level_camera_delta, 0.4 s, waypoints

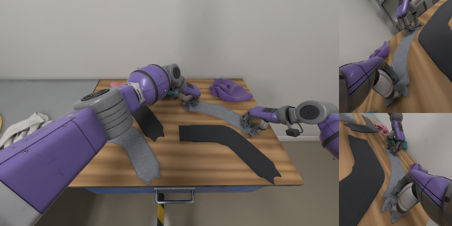R 344 487 327, 0 100 1, -58 -1 81, 20, tips 15 28 124, 21 62 126, 4 63 126, -12 60 122. L 100 486 466, -1 99 11, -97 1 -24, 18, tips 15 -30 125, 21 -64 126, 4 -62 126, -12 -62 121. Base. Head 0 50. Camera 1303, 0 76 64, 100 0 0

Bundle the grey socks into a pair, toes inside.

R501502499499500500483t500508500i500489499m500491500r500491500 L499503500500500501482t500490499i500512499m500509499r500508500 B500500500 E500499
